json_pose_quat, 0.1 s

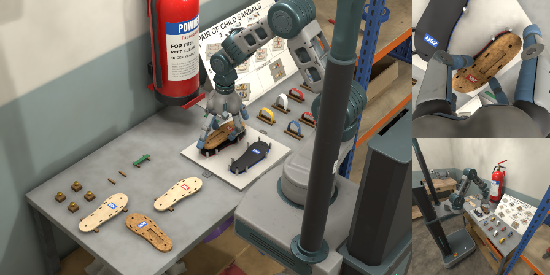R 457 -133 60, 0 0 -100, 100 -6 0, 51, tips 0 -34 157, 103 0 153, 0 36 157, -102 0 153. Base. Camera -504 1022 1263, 52 -58 -63, -74 -67 0
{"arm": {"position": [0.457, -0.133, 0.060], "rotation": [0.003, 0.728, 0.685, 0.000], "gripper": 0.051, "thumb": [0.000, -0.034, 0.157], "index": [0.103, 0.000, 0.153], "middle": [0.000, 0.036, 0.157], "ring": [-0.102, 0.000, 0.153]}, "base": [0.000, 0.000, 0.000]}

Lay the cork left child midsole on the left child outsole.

{"arm": {"position": [0.457, -0.132, 0.060], "rotation": [0.002, 0.728, 0.685, -0.001], "gripper": 0.036, "thumb": [0.000, -0.029, 0.156], "middle": [0.000, 0.028, 0.155]}}
